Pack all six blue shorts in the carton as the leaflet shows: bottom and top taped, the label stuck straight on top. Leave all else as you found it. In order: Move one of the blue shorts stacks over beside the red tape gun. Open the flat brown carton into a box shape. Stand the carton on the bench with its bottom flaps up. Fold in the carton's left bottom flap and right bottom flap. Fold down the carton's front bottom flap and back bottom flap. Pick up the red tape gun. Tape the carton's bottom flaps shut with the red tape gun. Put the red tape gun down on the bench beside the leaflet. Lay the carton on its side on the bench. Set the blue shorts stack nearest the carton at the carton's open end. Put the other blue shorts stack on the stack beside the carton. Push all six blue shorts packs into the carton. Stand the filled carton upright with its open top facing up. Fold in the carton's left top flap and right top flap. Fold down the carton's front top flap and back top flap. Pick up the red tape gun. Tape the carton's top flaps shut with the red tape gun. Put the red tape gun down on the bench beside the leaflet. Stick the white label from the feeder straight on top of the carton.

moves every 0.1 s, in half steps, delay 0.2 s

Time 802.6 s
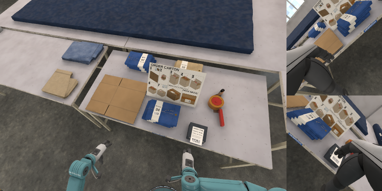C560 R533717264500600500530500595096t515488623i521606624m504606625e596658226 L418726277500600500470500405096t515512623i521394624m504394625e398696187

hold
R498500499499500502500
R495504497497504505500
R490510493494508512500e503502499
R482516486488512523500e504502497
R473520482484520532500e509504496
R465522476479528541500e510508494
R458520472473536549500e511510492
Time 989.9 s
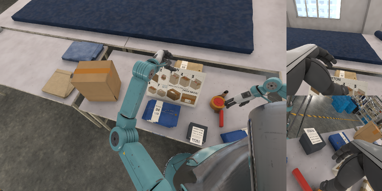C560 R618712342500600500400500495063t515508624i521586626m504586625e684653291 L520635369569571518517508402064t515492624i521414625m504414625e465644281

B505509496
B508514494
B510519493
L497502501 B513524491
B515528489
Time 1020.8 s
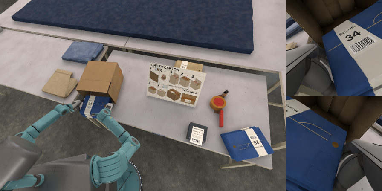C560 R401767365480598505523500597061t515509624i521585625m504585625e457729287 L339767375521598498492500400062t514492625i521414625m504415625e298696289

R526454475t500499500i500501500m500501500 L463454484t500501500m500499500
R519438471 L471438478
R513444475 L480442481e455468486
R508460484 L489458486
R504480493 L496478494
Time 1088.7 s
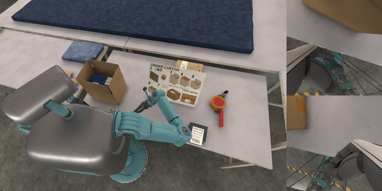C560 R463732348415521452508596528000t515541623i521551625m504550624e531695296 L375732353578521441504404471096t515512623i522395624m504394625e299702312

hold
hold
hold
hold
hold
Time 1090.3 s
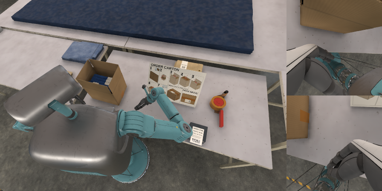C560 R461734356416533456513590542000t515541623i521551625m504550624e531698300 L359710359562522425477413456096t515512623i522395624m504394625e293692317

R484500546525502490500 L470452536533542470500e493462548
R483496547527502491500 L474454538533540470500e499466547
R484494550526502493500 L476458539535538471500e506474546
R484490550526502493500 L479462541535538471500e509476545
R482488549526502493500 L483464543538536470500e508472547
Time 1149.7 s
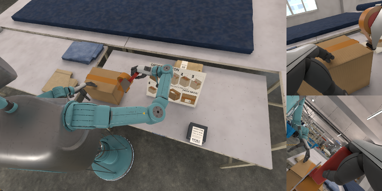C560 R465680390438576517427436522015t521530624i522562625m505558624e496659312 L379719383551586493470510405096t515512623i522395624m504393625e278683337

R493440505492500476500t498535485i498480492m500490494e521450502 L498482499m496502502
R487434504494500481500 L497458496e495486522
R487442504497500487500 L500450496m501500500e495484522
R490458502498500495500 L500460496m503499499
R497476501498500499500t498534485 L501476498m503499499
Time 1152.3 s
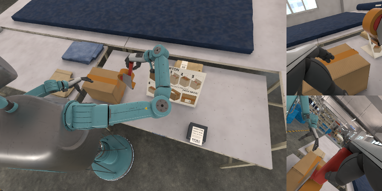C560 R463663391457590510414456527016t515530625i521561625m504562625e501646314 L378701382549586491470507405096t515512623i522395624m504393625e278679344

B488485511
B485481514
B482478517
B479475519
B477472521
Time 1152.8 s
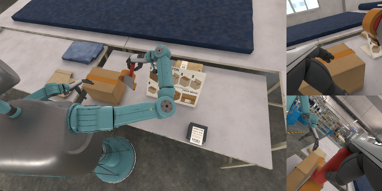C560 R466663388457590508413456523016t515530625i521561625m504562625e509646313 L382701375550586493474507404096t515512623i522395624m504393625e285679331

B475469523
B472465526
B470462528
R504498497502500501500 B468460530
B466458532
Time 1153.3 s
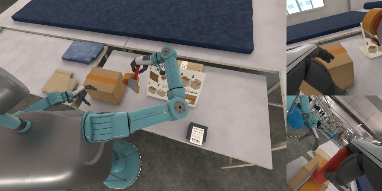C560 R474663381456590504411456515016t515530625i521561625m504562625e525646310 L392701361550586497483507402096t515512623i522395624m504393625e299679307

B464455534
R500496500 B463452535
B461450536
B460449538
B459448539
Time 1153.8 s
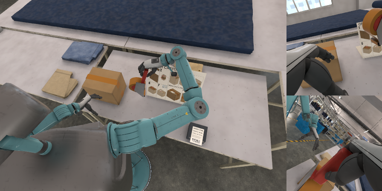C560 R485663374456590499410456504016t515530625i521561625m504562625e542646310 L406701345550586503495507400096t515512623i522395624m504393625e318679283

B458446540
B457444541
B456444542
Rt503534485i499481492 B456443542
B456443542
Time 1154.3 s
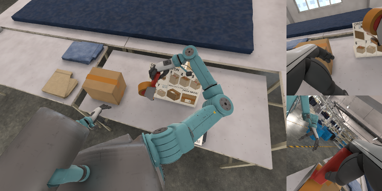C560 R501663367457590493411456490016t515530625i521561625m504562625e567646312 L427701326549586511510507401096t515512623i522395624m504393625e350679251

B455443542
B455443542
B456443542
B457443542
B457444541
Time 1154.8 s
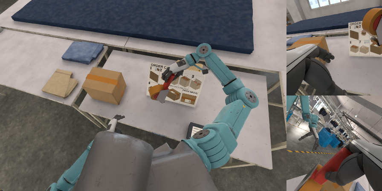C560 R519663362459590486413456476016t515530624i519561625m504561625e593646319 L453701309547586519526507404096t515512623i522395624m504393625e389679223

B457446540
B458448539
B460449538
B461450537
B463452536
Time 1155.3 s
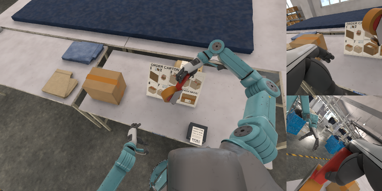C560 R537663361461590479418456462016t515530624i519561625m504561625e616646330 L480701297543586526541507409096t515512623i522395624m504393625e430679202

B464454534
B466457532
B468460530
B470463528
B472465526
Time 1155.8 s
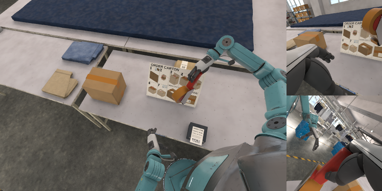C560 R552663362465590474424456451016t515530624i519561625m504561625e635646342 L504701291539586532554507416096t515512623i522395624m504393625e468679190

B474468524
B477471521
B480475519
B482478517
R498498499 B485482514
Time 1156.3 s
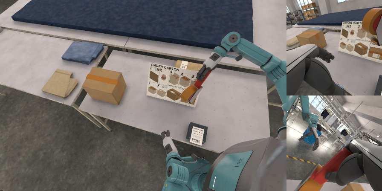C560 R563663364467590471430456444016t515530624i519561625m504561625e648646352 L522701289536586535562507421096t515512623i522395624m504393625e496679185

B488485511
B490489508
B493492506
B497496503
hold
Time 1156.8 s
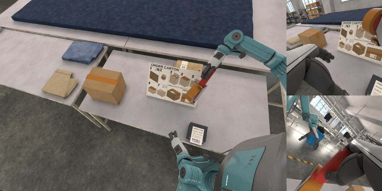C560 R569664365469590469433456441016t515530624i519561625m504561625e654646357 L532701288534586537566507425096t515512623i522395624m504393625e511679183

hold
hold
hold
hold
hold
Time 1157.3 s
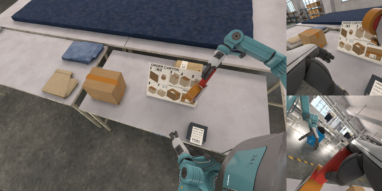C560 R569663365469590469433456440016t515530624i519561625m504561625e654646358 L532701288534586537566507425096t515512623i522395624m504393625e512679183

hold
R503498499
R513496496
R525494495500504500500
R539498498499506497500
R547500499499508497500
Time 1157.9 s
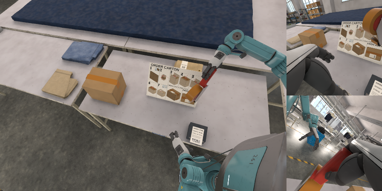C560 R570663365469590469433456440016t515530624i519561625m504561625e656646358 L532701288534586537566507425096t515512623i522395624m504393625e512679183

R547502499499510497500e556458483
R543504499499508497500e542494479
R549508505499510497500e535534471
R564516515500516496500
R581526526502522492500
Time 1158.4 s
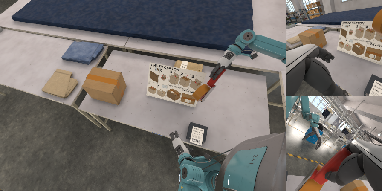C560 R581664364469591471427458445016t515530624i519561625m504561625e669638354 L533701288534586537566507425096t515512623i522395624m504393625e512679183

R588532534503526490500
R589538541503528490500
R588546547501530489500
R585552554502530487500e524518465
R579556560502530487500e519506476
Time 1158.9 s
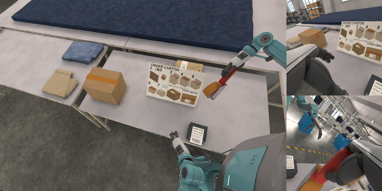C560 R602672372471593479415465461016t515530624i519561625m504561625e678653342 L533701288534586537566507425096t515512623i522395624m504393625e512679183

R570560565502530487500e512502486
R559562570504530488500
R544564572504530488500
R529560571503526490500
R515552564502520492500
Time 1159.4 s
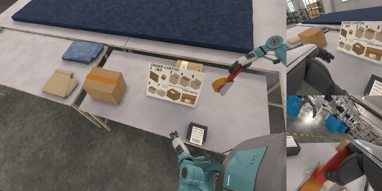C560 R623690390478597489403476489016t515531624i519561625m504561625e681656337 L533701288534586537566507425096t515512623i522395624m504393625e512679183

R498536548503512495500i501480492m500488495
R489520530504506497500
hold
hold
hold
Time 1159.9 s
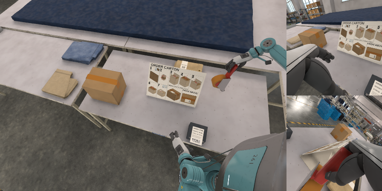C560 R625701402482598492402482501016t515531624i522561625m503562625e676655342 L532701288534586537566507425096t515512623i522395624m504393625e512679183

hold
hold
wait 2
R497506492504504500500t504534485i498481492m501487494
R497516483507506499500
R496530469513510500500
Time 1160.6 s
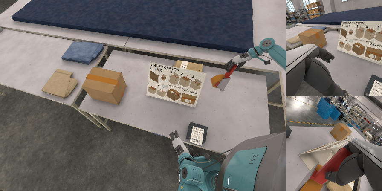C560 R625701403482598493402482501016t514531624i522561625m503562625e677655342 L532701288534586537566507425096t515512623i522395624m504393625e512679183

R494538459518514500500e535534435
R496538455521512499500
R496532455519508498500
R494526454516504499500
R493520452516500499500
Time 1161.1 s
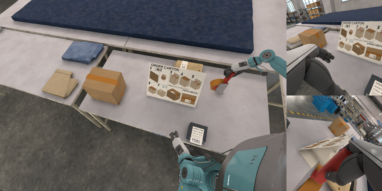C560 R624710395483598507402483508016t515531624i520561625m503562625e684663328 L533701288534586537566507425096t515512623i522395624m504393625e512679183

R494520441514498498500
R493528434510496498500
R492532431505494498500
R492534431501494498500
R494540432495494497500
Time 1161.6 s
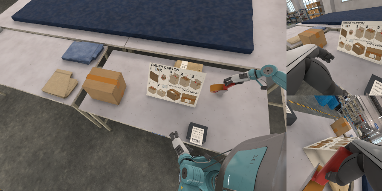C560 R622716381486597521401484506016t513531624i520561625m503562625e689668312 L532701288534586537566507425096t515512623i522395624m504393625e512679183

R492546436490494497500t507534485
R494552441488492496500
R494556445488494496500
R495558448488494496500
R494558450488496496500t508533486i500479491
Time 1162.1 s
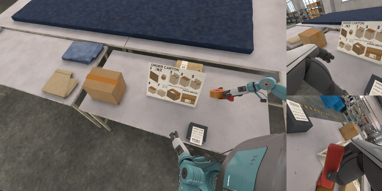C560 R620725364489598519401488501016t512531624i520562626m503563625e690670301 L532701288534586537566507425096t515512623i522395624m504393625e512679183

R495562457488496496500
R495564462488496496500
R495564466489496495500
R495562470489498495500
R496560478491498495500
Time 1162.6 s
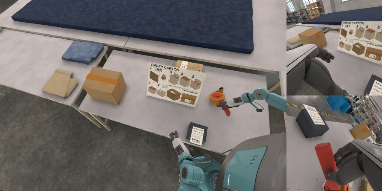C560 R619743350494599509400494498016t514531624i523563626m503562625e687674297 L532701288534586537566507425096t515512623i522395624m504393625e512679183

R497556483493498496500
R499548488495500497500t506533486i497477490
R497542492495500497500
R496536494494500499500
R498528495494500499500
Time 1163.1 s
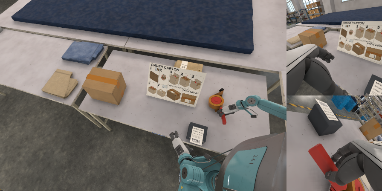C560 R618758345498600504400499497016t516531624i524563626m503561624e682679297 L532701288534586537566507425096t515512623i522395624m504393625e512679183

R499518497m501490496
R501512498496500498500
hold
Rm501492497
hold
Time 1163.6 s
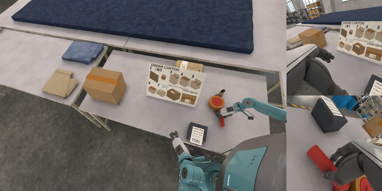C560 R618764344500600501400500497015t518530625i525562625m504559623e680681298 L532701288534586537566507425096t515512623i522395624m504393625e512679183

hold
R500500500500500500500
hold
Ri495477490m500492498
hold
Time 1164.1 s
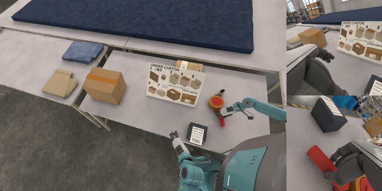C560 R618764344500600501400500497015t518530625i525562625m504559623e680681298 L532701288534586537566507425096t515512623i522395624m504393625e512679183

Rt503529489i495480492m500494498
Rt501511497i497493498m500498499
Rt500499500i500501500m500500499
Rt500499500i501501500m500501500
Rt500499500i501502500m500502500
Rt500499500i500502500m500503500
Rt500495499i500505499m501506500
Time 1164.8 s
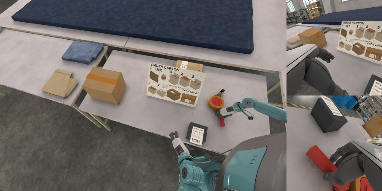C560 R618764344500600501400500497020t518527625i526564626m504561624e680681298 L532701288534586537566507425096t515512623i522395624m504393625e512679183

Rt499490499i498510500m500511501
Rt498489499i498512500m500514501
Rt498493500i497509500m500510501
Ri497504500
hold
